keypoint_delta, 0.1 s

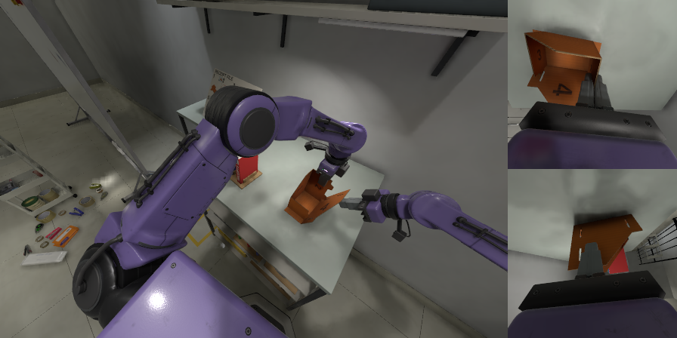R 302 492 304, -50 71 51, -72 0 -70, 0. L 255 484 392, 2 100 7, 72 -6 70, 6. Base. Camera 1396, 0 73 68, 100 0 0

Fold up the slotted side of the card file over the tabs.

R488498514500500501500500501 L501510499496501498504501506 B500500500
